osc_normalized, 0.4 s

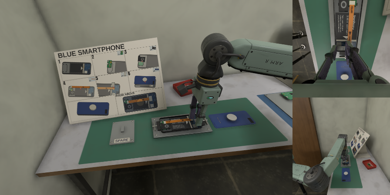R 637 231 46, -2 10 -100, 99 11 -1, 24. Camera 249 354 443, 79 10 -60, 5 -99 -11

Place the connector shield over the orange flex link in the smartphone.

[0.117, 0.056, -0.012, 0.000, 0.000, 0.000, 0.66]
